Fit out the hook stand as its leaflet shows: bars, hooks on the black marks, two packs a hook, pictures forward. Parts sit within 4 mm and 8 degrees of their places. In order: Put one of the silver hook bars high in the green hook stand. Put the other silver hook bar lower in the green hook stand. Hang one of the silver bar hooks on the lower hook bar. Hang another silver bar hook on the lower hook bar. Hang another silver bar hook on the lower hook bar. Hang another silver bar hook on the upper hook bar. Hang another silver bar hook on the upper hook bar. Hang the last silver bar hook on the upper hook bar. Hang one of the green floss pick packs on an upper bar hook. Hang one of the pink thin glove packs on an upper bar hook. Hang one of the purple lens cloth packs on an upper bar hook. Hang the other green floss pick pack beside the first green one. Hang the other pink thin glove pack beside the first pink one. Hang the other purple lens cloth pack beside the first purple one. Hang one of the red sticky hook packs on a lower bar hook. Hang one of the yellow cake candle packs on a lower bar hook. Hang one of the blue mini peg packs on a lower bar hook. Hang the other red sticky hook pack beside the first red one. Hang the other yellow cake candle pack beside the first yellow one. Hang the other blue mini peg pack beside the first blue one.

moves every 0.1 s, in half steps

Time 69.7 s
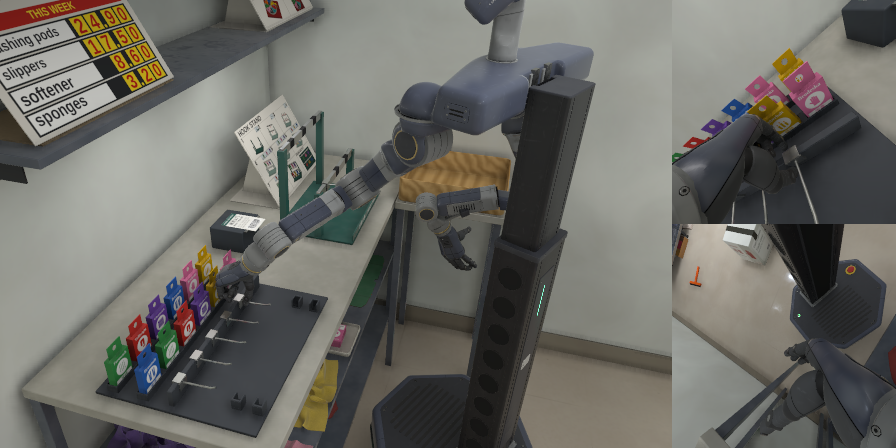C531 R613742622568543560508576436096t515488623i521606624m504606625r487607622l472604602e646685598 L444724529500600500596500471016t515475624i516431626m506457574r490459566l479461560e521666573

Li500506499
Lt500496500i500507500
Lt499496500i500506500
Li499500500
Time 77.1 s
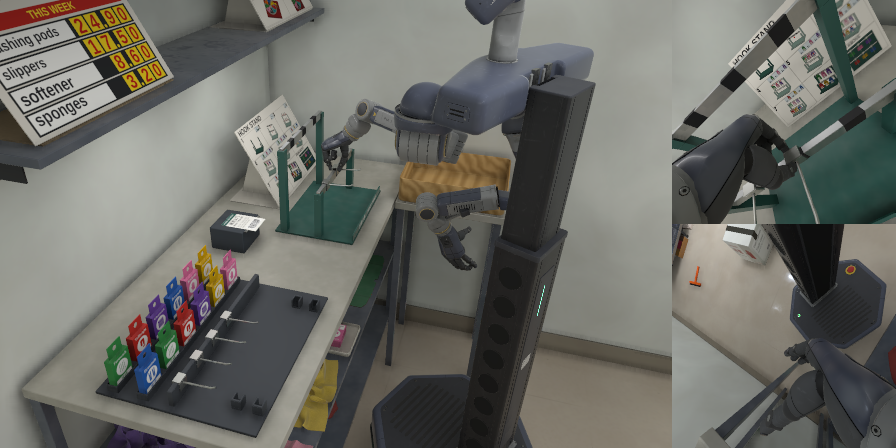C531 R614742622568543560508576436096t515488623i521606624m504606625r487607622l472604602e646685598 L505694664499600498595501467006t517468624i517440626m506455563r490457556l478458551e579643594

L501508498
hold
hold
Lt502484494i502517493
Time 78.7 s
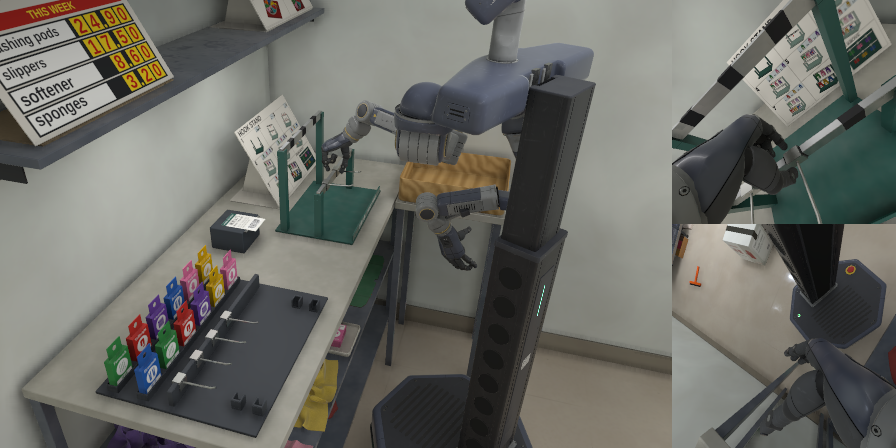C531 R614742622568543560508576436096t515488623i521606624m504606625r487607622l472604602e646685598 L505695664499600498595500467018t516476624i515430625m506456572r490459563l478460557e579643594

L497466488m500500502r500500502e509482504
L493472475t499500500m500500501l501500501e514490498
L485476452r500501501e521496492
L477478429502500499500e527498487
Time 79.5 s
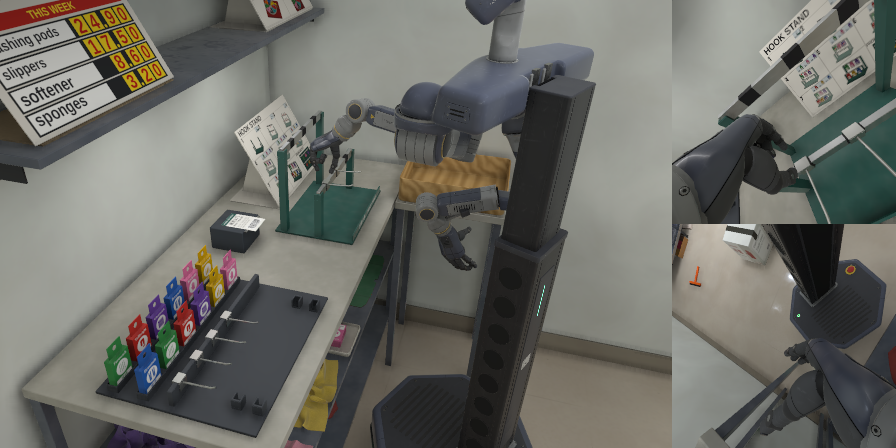C531 R614743622568543560508576436096t515488623i521606624m504606625r487607622l472604602e646685598 L496683638499600501595501468018t515476624i515430625m506457574r490460566l479461559e588640590

L464490396502500499500
L464494396503500497500
L462498396503498497500
L462500396504498499500e474506511
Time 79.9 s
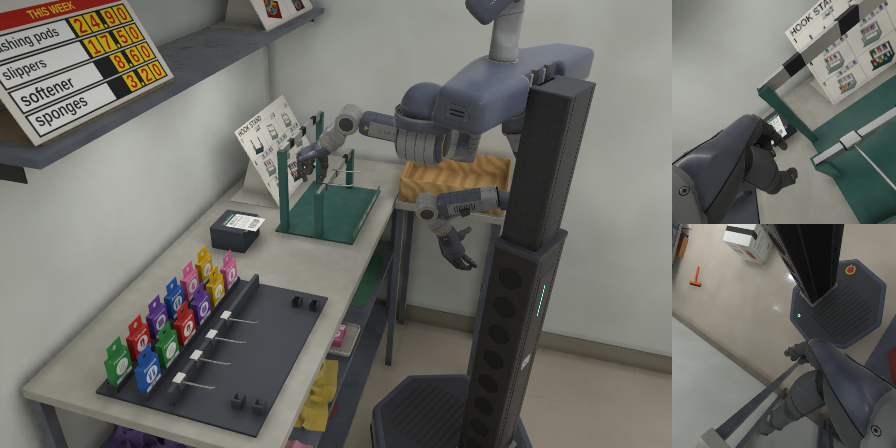C531 R614742622568543560508576436096t515488623i521606624m504606625r487607622l472604602e646685598 L488682616501600504595500469018t515476624i515430625m506457574r490460566l479461559e587642590

L462506396504500499500
L460512397504500499500
L461518399504500499500
L459522399503498497500e427528513
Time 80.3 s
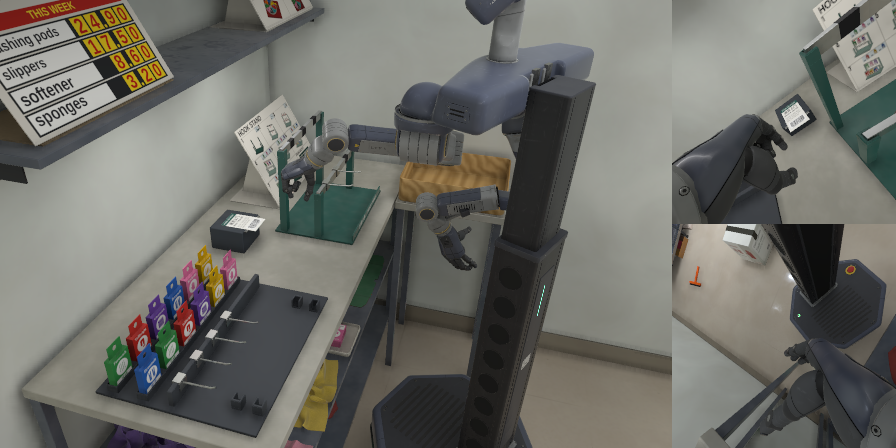C531 R614742622568543560508576436096t515488623i521606624m504606625r487607622l472604602e646685598 L479685593501600507595501469018t515476624i515430625m506457574r490460566l479461559e576646593

L459526401505498497500e416528510
L460530403506500498500e409534499
L458532404506500498500e404538490
L457534406506498498500e402536482
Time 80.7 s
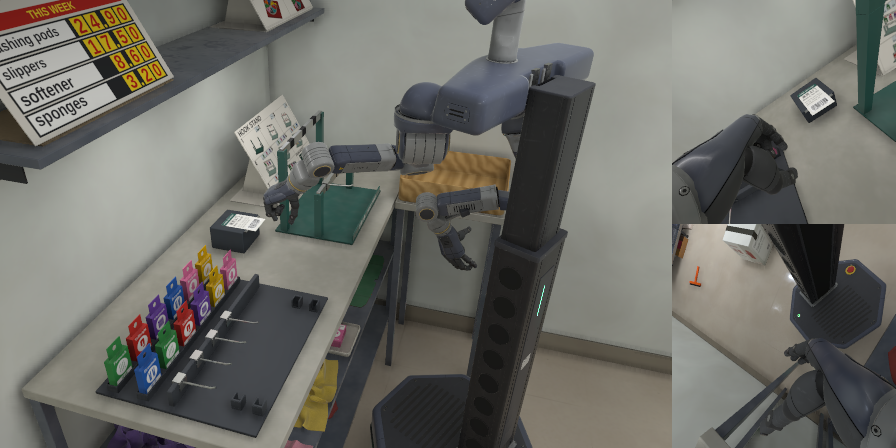C531 R614742622568543560508576436096t515488623i521606624m504606625r487607622l472604602e646685598 L471690575503599511595501469018t515476624i515430625m506457574r490460566l479461559e556654593

L457536406504498499500e402532474
L457536406504498499500e404530465
L457538408504500499500e405528455
L457538408504500499500e408526448
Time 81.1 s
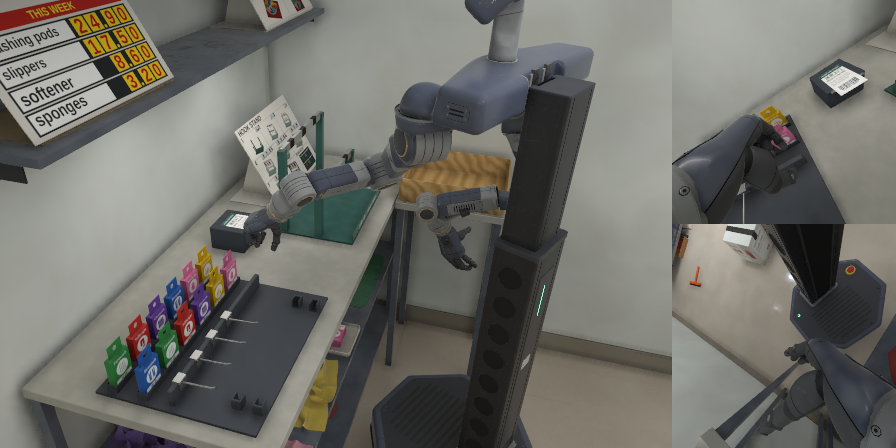C531 R613742622568543560508576436096t515488623i521606624m504606625r487607622l472604602e646685598 L459700552504599515595500470018t515476624i515430625m506457574r490460566l479461559e534661585

L457536408504498499500e412520442
L455534408504498499500e417514437
L455532406504498499500e420508432
L457532406e425504429
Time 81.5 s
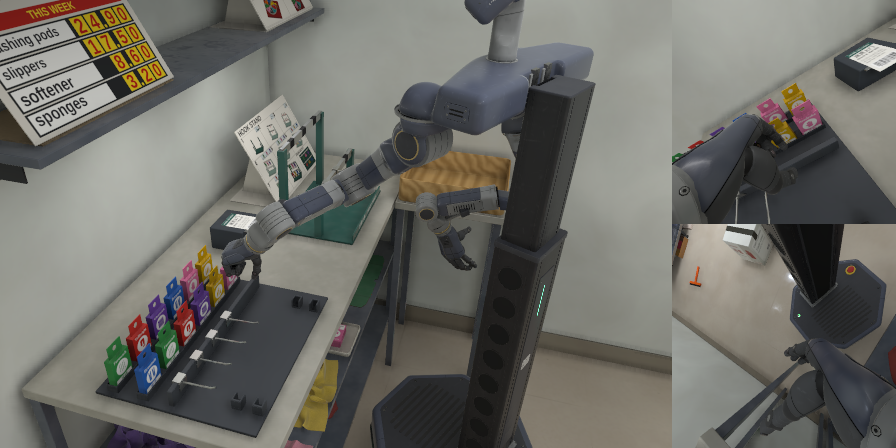C531 R613742622568543560508576436096t515488623i521606624m504606625r487607622l472604602e646685598 L449708531506598518596499470018t515476624i515430625m506457574r490460566l479461559e515664571

L458528412502498501500e436500430
L461524421502498501500e445494432
L471520437e459494445
L482514457
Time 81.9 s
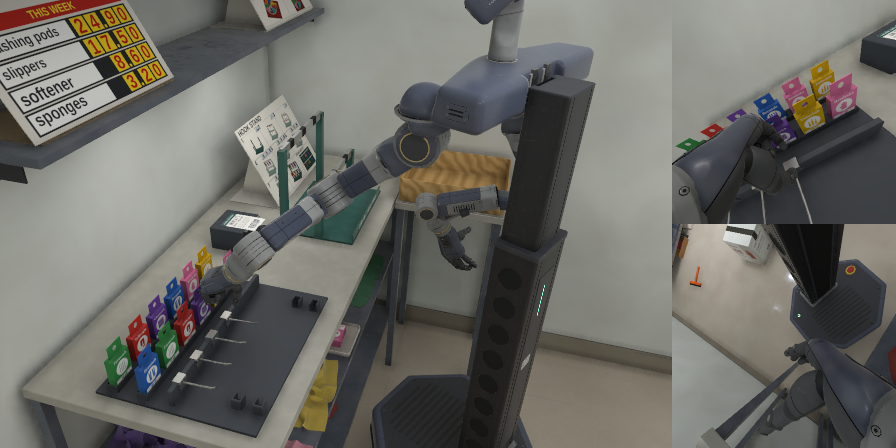C531 R613742622568543560508576436096t515488623i521606624m504606625r487607622l472604602e646685598 L440714514506598520596500471018t515476624i515430625m506457574r490460566l479461559e502663556

L490506478
hold
L502498499500500500500
hold
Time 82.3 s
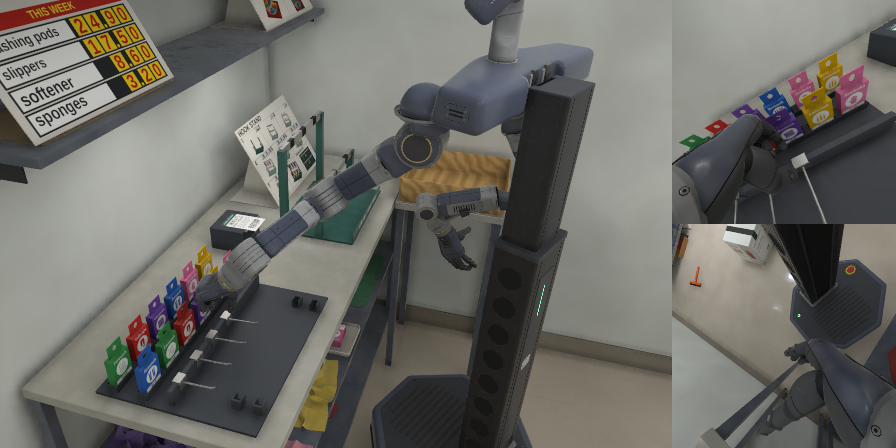C531 R613742622568543560508576436096t515488623i521606624m504606625r487607622l472604602e646685598 L439715511506598520596500471018t515476624i515430625m506457574r490460566l479461559e501663553

hold
hold
hold
L503496503
L505496505
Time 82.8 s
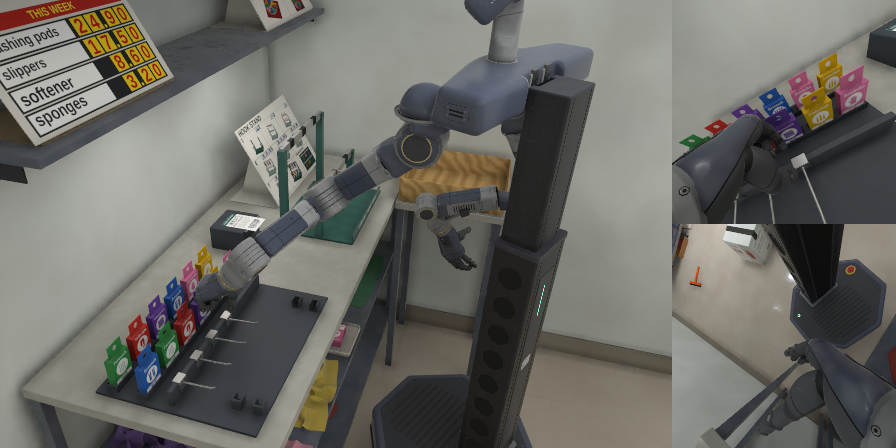C531 R613742622568543560508576436096t515488623i521606624m504606625r487607622l472604602e646685598 L439715511506598520596500471018t515476624i515430625m506457574r490460566l479461559e501663553

hold
hold
hold
L502510499
L502520499
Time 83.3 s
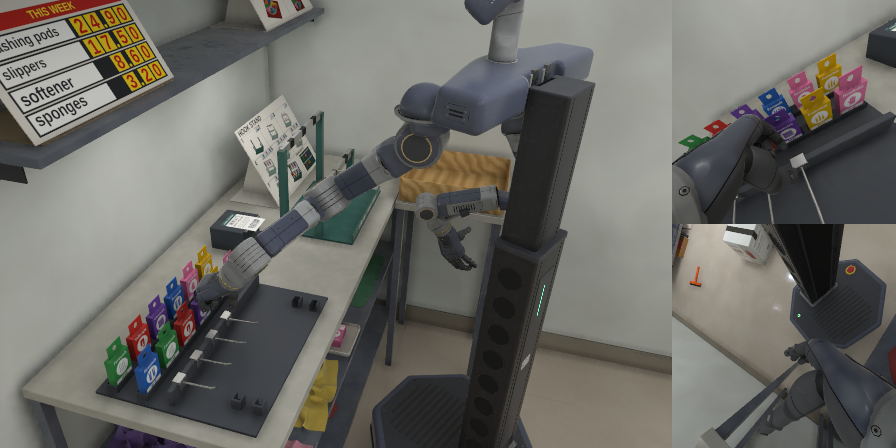C531 R613742622568543560508576436096t515488623i521606624m504606625r487607622l472604602e646685598 L439716511506598520596500471018t515476624i515430625m506457574r490460566l479461559e501663554

L501526498
L501530498
L502528499
L502520499
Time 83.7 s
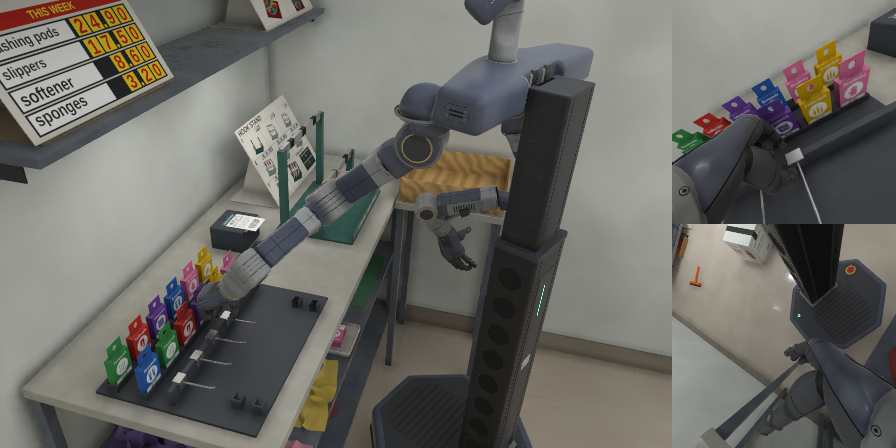C531 R613742622568543560508576436096t515488623i521606624m504606625r487607622l472604602e646685598 L439722511506598520596500471018t515476624i515430625m506457574r490460566l479461559e502665552

L502510501
hold
hold
L504498499t500496500i500504500
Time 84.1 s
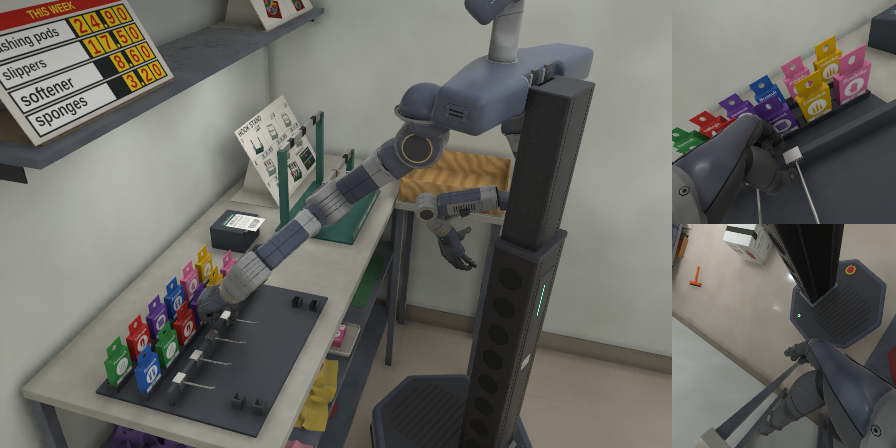C531 R613742622568543560508576436096t515488623i521606624m504606625r487607622l472604602e646685598 L439724511506598520596500471017t515476624i515430625m506457574r490460566l479461559e503666552

Lt500495500
Li500505500
Lt500496500i500505500
Lt500496500i500505500
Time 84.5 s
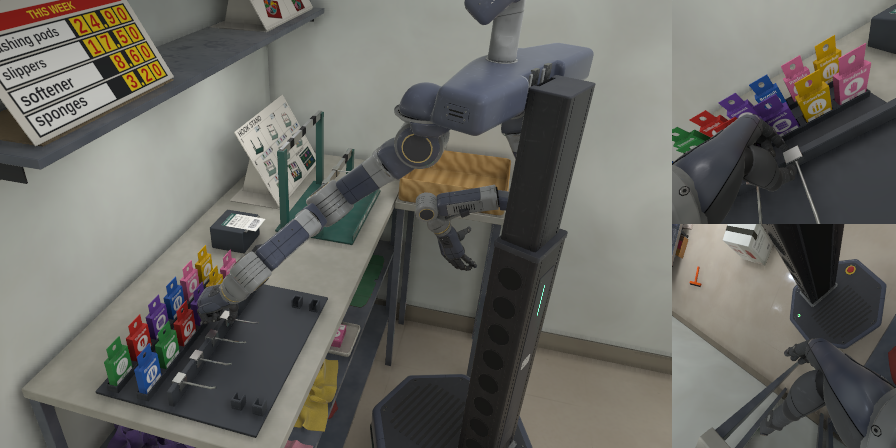C531 R613742622568543560508576436096t515488623i521606624m504606625r487607622l472604602e646685598 L439724511506598520596500471009t515470624i515436626m506457574r490460566l479461559e503666552

Lt500496500i500505500
Lt500496500i500501500
Lt500497499i500505499
Lt501490497i502512496m500500498r500500498l500500498
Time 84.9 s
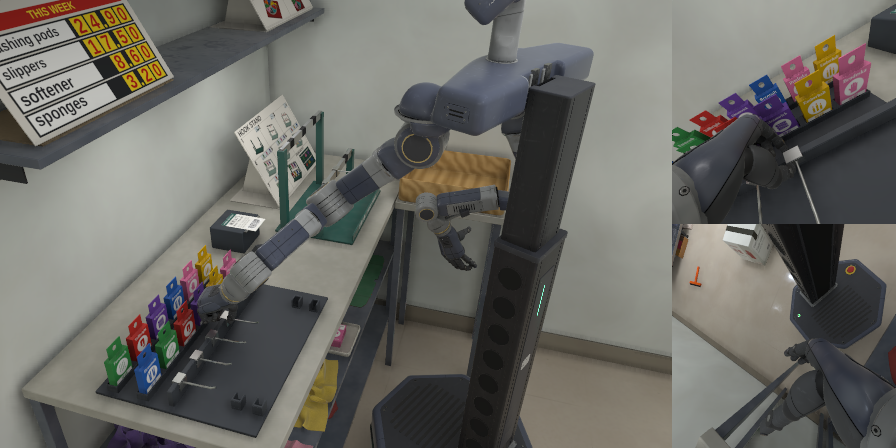C531 R613742622568543560508576436096t515488623i521606624m504606625r487607622l472604602e646685598 L439724511506598520596500471006t515468624i515438626m506457574r490460566l479461559e503666552

Lt502483494i503519493m500500497r500500497l501500497
Lt502481493i504520492m500500497
Lt502481493m500500497r500500497l501499497
Li503520493m500500497r500500497
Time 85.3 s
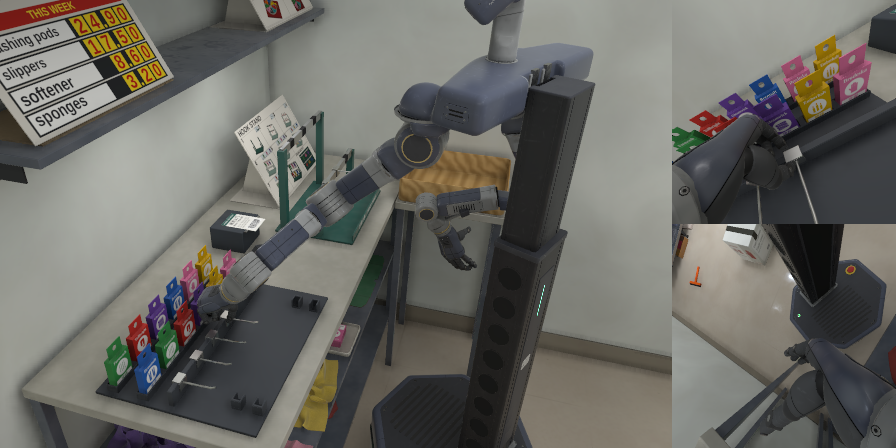C531 R613742622568543560508576436096t515488623i521606624m504606625r487607622l472604602e646685598 L439724511506598520596500471004t516467624i517439625m506457570r490460562l479460556e503666552

Li502520492m500500497l500499498
Lm500500497r500500497l500500498
L502496499
L502480499m500500497r500499497l500499498
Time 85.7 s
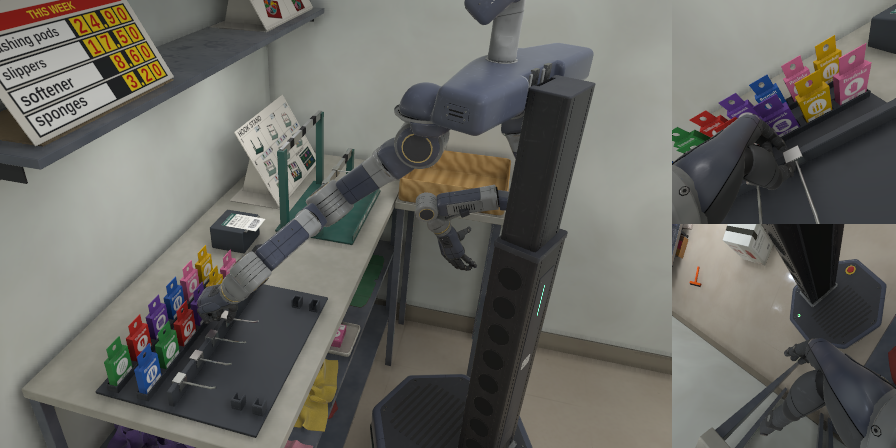C531 R613742622568543560508576436096t515488623i521606624m504606625r487607622l472604602e646685598 L439723511506598520596500471004t515467624i515439625m507456567r490460559l479460553e503666552

L502464501e490486509
L503456503m500500497l500499498
L506454507m500499498r500499499
L517462525
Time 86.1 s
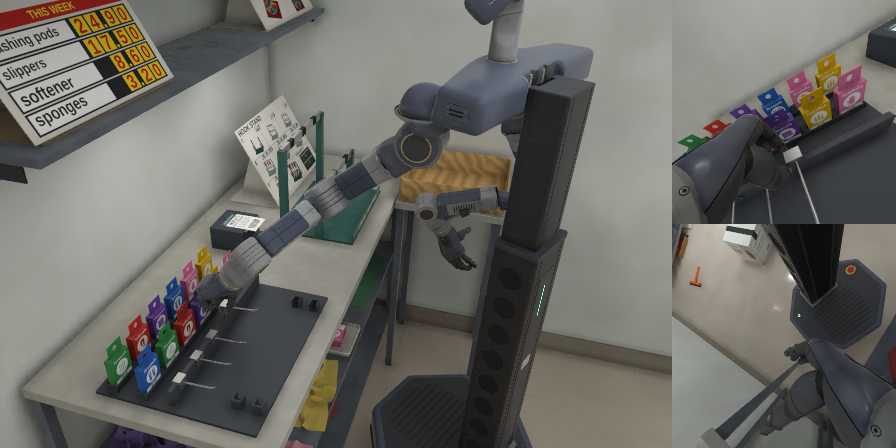C531 R613742622568543560509576436096t515488623i521606624m504606625r487607622l472604602e646685598 L439714512506598520596500471005t515467624i515439625m507456564r490459557l478459551e501663554

L526468545
L538466564m500499499r499499499l500499500e540502558
L547462576e549498568
L549458584e558496570
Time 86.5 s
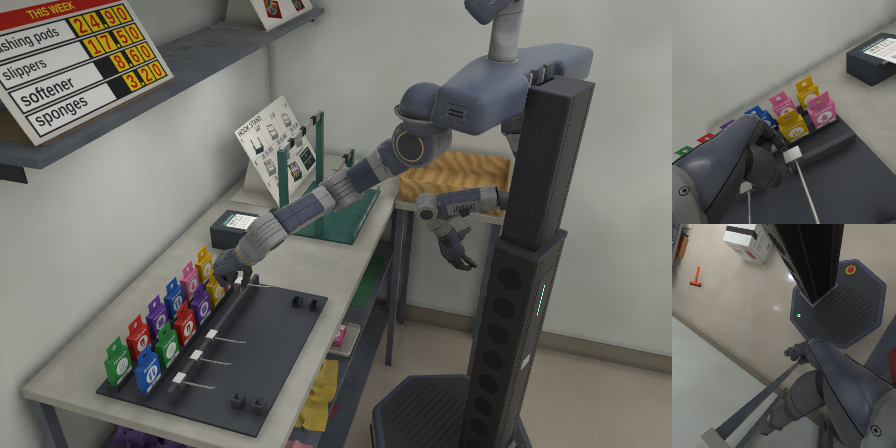C531 R613742622568543560509576436096t515488623i521606624m504606625r487607622l472604602e646685598 L448707527506598520596500471005t515467624i515439625m507455563r490458556l478458551e510664567

L548456587e563494568
L548456587e566488563
L546456587e572484560
L546454587e573480555
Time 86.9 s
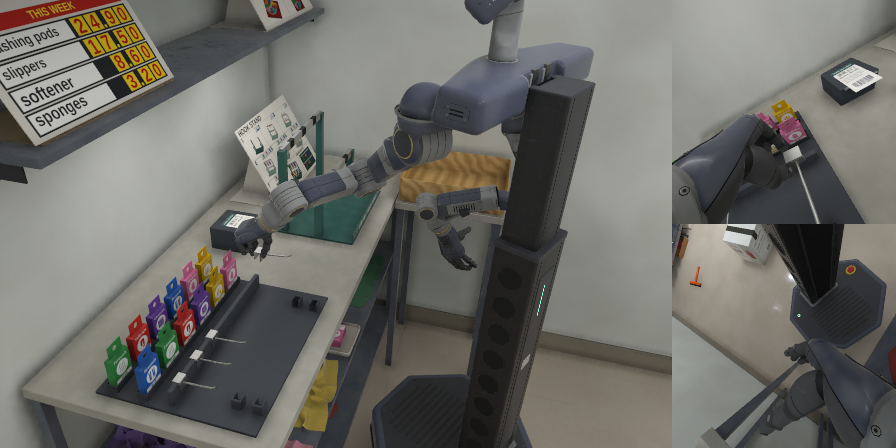C531 R613742622568543560509576436096t515488623i521606624m504606625r487607622l472604602e646685598 L458697547506598520596500471005t515467624i515439625m507455563r490458556l478458551e526662581

L544454588e575476550
L542456588e580472545
L542458590e582470538
L541460591e585470531
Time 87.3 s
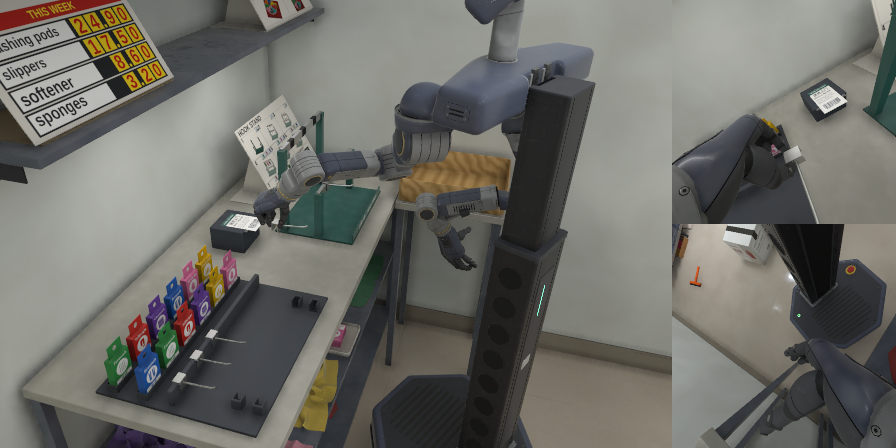C531 R613742622568543560508576436096t515488623i521606624m504606625r487607622l472604602e646685598 L467688567506598520596500471005t515467624i515439625m507455563r490458556l478458551e544656591

L539462591e585468525
L539464593499500498500e583466517
L539468593e581468510
L538472596e577470500
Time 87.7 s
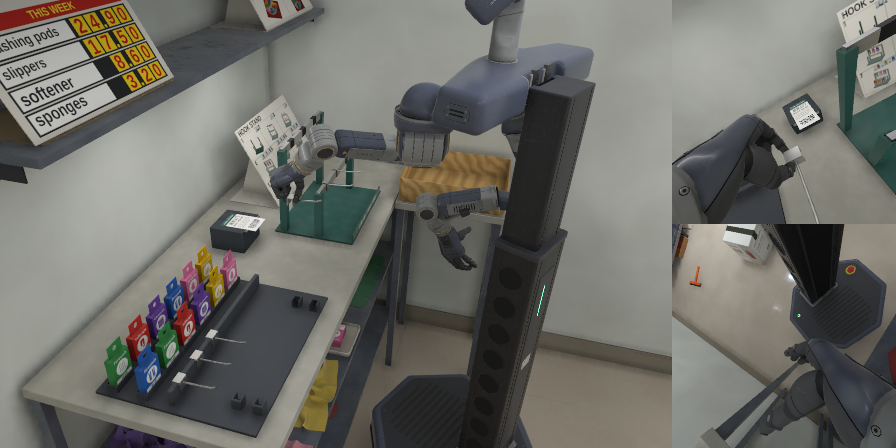C531 R614742622568543560508576436096t515488623i521606624m504606625r487607622l472604602e646685598 L476680588507598519596499472005t515467624i515439625m507455563r490458556l478458551e564649595

L536474596e569472496
L536478596501500498500e561476494
L536484598e554478492
L537488600e547478492
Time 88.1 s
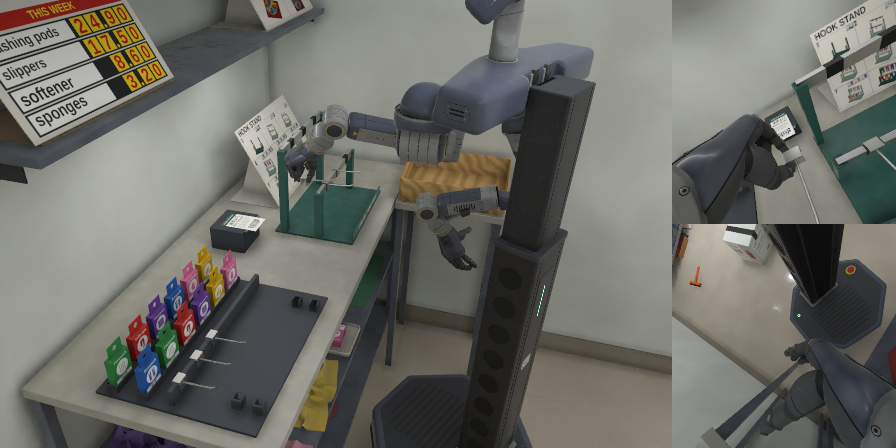C531 R614742622568543560508576436096t515488623i521606624m504606625r487607622l472604602e646685598 L484676611508598519596498472005t515467624i515439625m507455563r490458556l478458551e578643594

L536492598e539482492
L536494598e529486492
L537498600e519488495
L536502598e512490497
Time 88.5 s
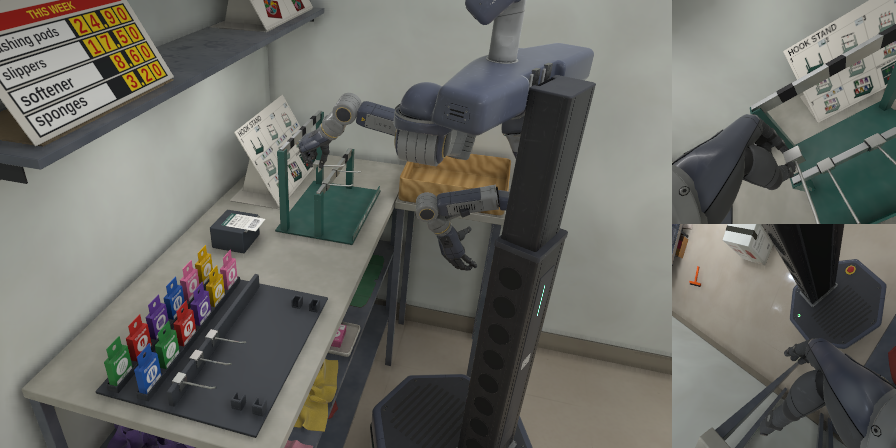C531 R614742622568543560508576436096t515488623i521606624m504606625r487607622l472604602e646685598 L492676633508598519596497471005t515467624i515439625m507455563r490458556l478458551e585639592

L534504599500500500500e502492501
L536508598e495492505
L536510596
L536512596502500499500
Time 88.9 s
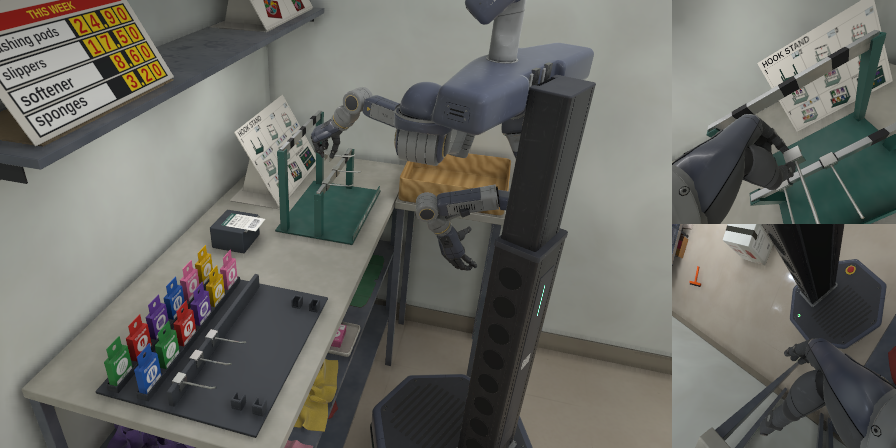C531 R614742622568543560508576436096t515488623i521606624m504606625r487607622l472604602e646685598 L499677653508598519596497471005t515467624i515439625m507455563r490458556l478458551e584638593

L536516596501500498500
L536518596
L537518594e461490518
L535520586e456486522
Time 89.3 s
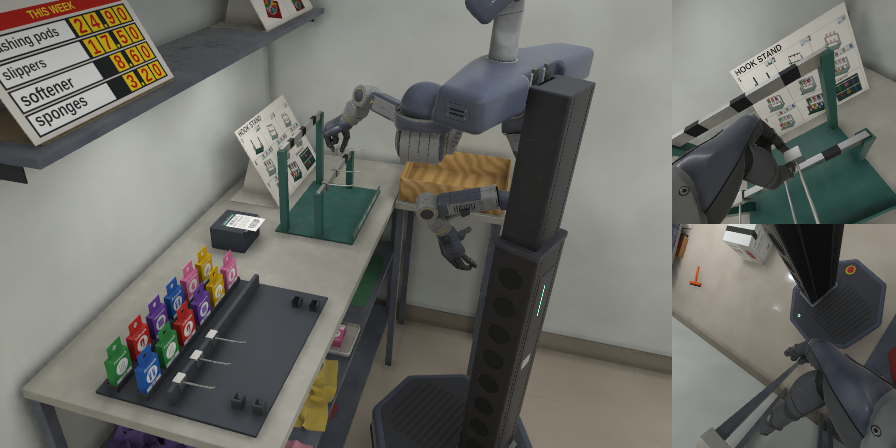C531 R614742622568543560508576436096t515488623i521606624m504606625r487607622l472604602e646685598 L508682678509598518596496471005t515467624i515439625m507455563r490458556l478458551e577637597

L531518577
L523518556
L516514537
L508506516
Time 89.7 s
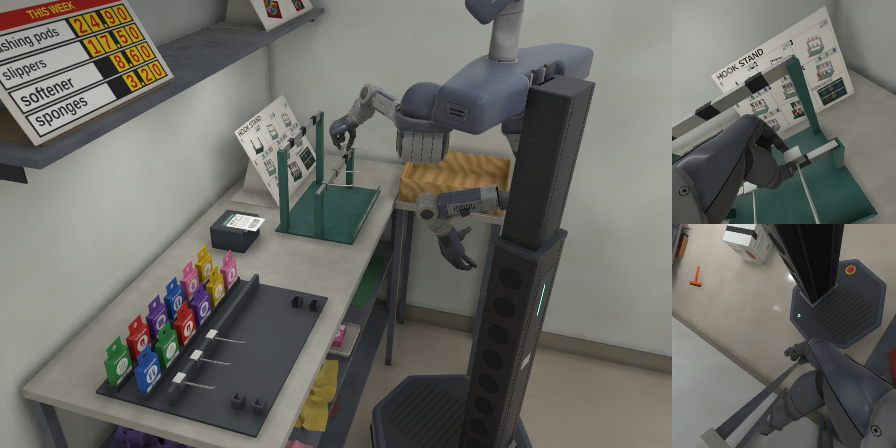C531 R614742622568543560508576435096t515488623i521606624m504606625r487607622l472604602e646685598 L512686689509598518596496471005t515467624i515439625m507455563r490458556l478458551e567635600

L502500501
hold
hold
hold
hold
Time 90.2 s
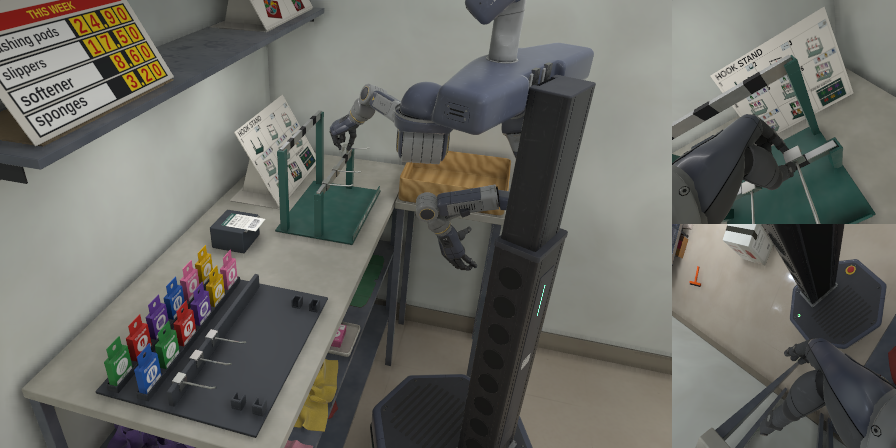C531 R614742622568543560508576435096t515488623i521606624m504606625r487607622l472604602e646685598 L513686690509598519596496471005t515467624i515439625m507455563r490458556l478458551e567635600

L498498494
hold
hold
hold
L499500496
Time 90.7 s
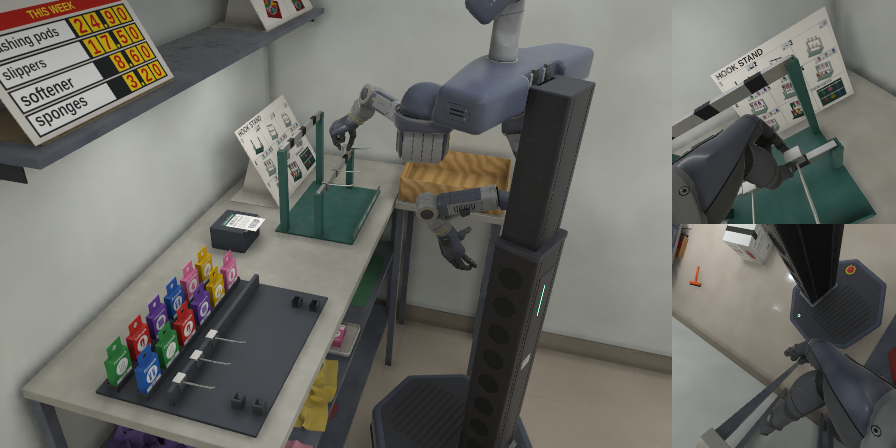C531 R614742622568543560508576436096t515488623i521606624m504606625r487607622l472604602e646685598 L512686689509598519596496471005t515467624i515439625m507455563r490458556l478458551e567635600

L499502496501500504500
L501502496503500505500
L503502495503502505500
L503502495503502505500
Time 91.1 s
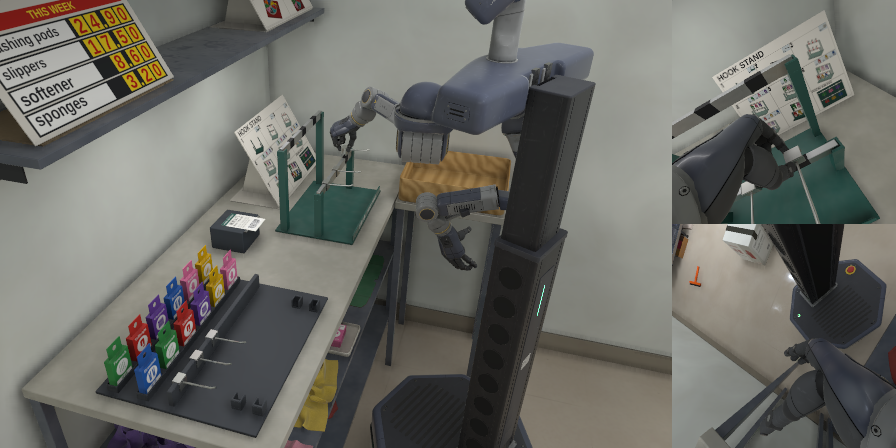C531 R614742622568543560508576436096t515488623i521606624m504606625r487607622l472604602e646685598 L512687689506598521596500471005t515467624i515439625m507455563r490458556l478458551e569637599

L501502496503500505500
L501506496502500506500
L501508496t501482494r500499499
L501510498
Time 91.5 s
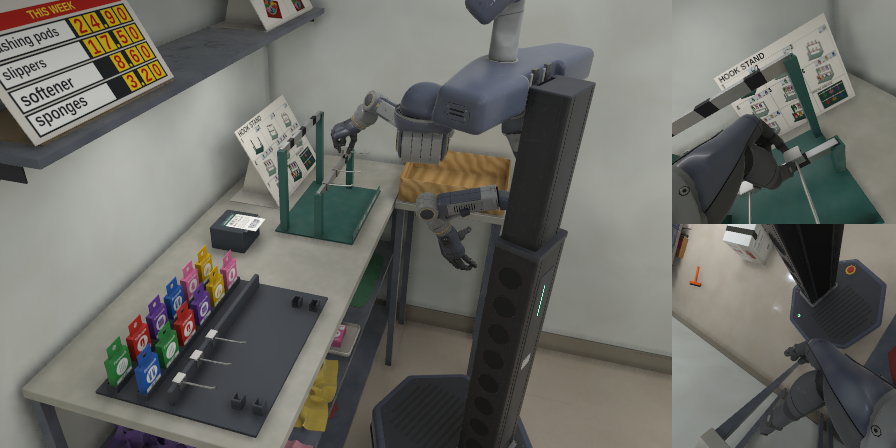C531 R614742622568543560508576435096t515488623i521606624m504606625r487607622l472604602e646685598 L512689689503598521595504471005t515467624i515439625m507455563r490458556l478458551e570640598

L499508498
L499508496
L499510496
L499510496
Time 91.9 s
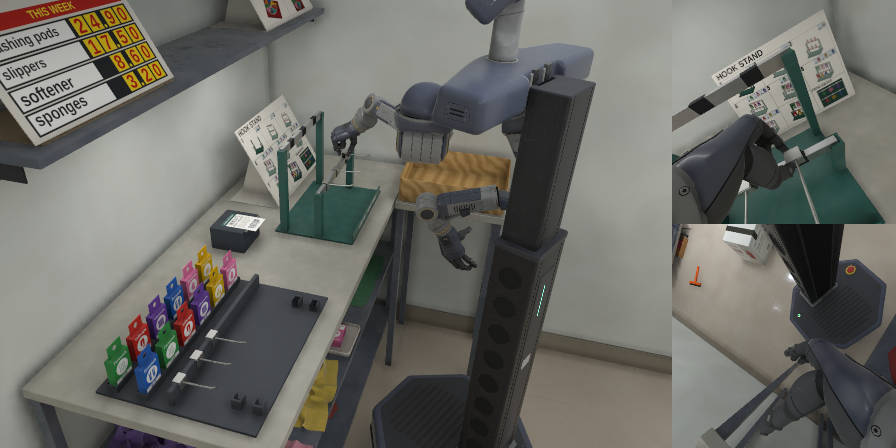C531 R614742622568543560508576436096t515488623i521606624m504606625r487607622l472604602e646685598 L512691689503598521595504470005t515468624i516440625m507455563r490457556l478458551e569641598

L499510496
L499510498
L499510498
L501508496
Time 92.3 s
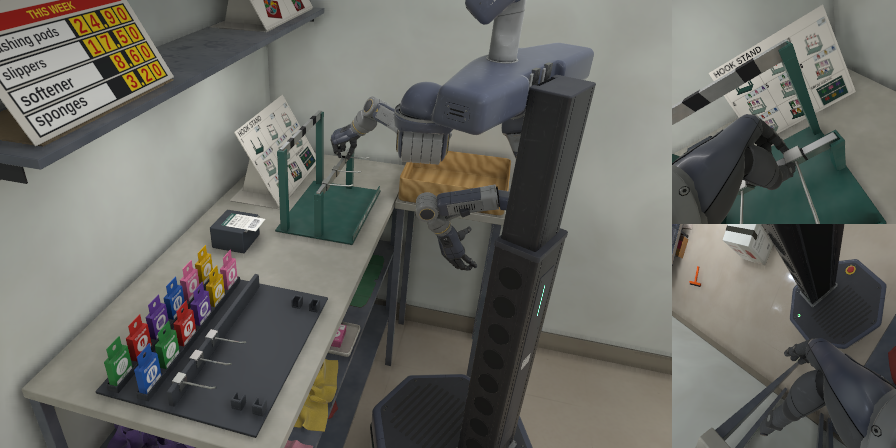C531 R614742622568543560508576436096t515488623i521606624m504606625r487607622l472604602e646685598 L512694689503598521596503471005t515468624i516440625m507455563r490457556l478458551e568642597

L501508496
L501508498
hold
hold
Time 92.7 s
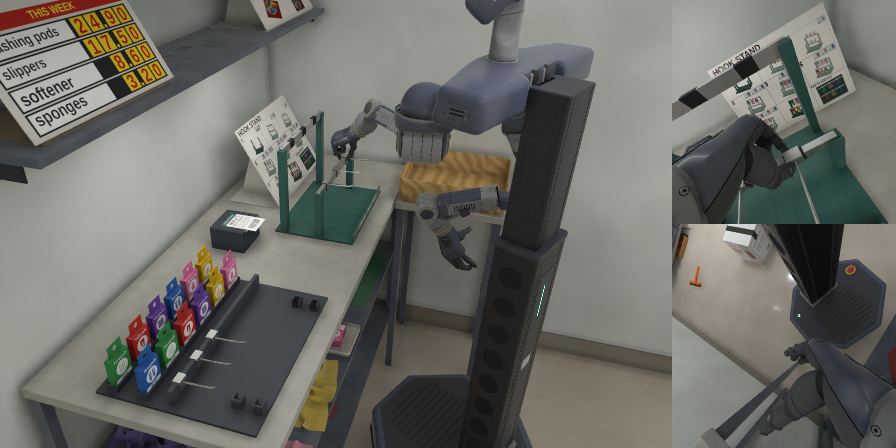C531 R614742622568543560508576436096t515488623i521606624m504606625r487607622l472604602e646685598 L512695689503598522596504471005t515468624i516440625m507455563r490457556l478458551e568642597

Lt501485495i503516494
Lt500494498i501506498
Lt500501500i500499500
Lt500502500i500498500
